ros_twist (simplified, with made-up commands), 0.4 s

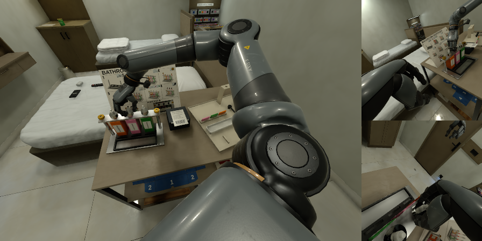R 594 -112 165, -1 -1 -100, 15 99 -2, 26, tips 16 26 123, 26 69 124, 6 67 124, -13 41 57. L 617 355 304, -16 -30 -94, -68 72 -12, 12, tips 17 -26 124, 25 -67 125, 6 -44 75, -13 -40 66. Base. Head -38 48. Camera 112 -49 564, 53 -41 -74, -62 -79 0

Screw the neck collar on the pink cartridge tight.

right_twist: {linear: {x: -0.002, y: 0.001, z: 0.000}, angular: {x: 0.01, y: 0.00, z: -1.16}}
right_gripper: {position: 0.011}
right_thumb: {thumb_x: 0.000, thumb_y: 0.000, thumb_z: 0.000}
right_index: {index_x: 0.000, index_y: 0.000, index_z: 0.000}
right_middle: {middle_x: 0.000, middle_y: 0.000, middle_z: 0.000}
right_ring: {ring_x: 0.000, ring_y: 0.000, ring_z: 0.000}
left_twist: {linear: {x: 0.000, y: 0.000, z: 0.000}, angular: {x: 0.00, y: 0.00, z: 0.00}}
left_gripper: {position: 0.012}
left_thumb: {thumb_x: 0.000, thumb_y: 0.000, thumb_z: 0.000}
left_index: {index_x: 0.000, index_y: 0.000, index_z: 0.000}
left_middle: {middle_x: 0.000, middle_y: 0.000, middle_z: 0.000}
left_ring: {ring_x: 0.000, ring_y: 0.000, ring_z: 0.000}
cmd_vel: {linear: {x: 0.000, y: 0.000}, angular: {z: 0.000}}
head: {pan: 0.00, tilt: 0.00}
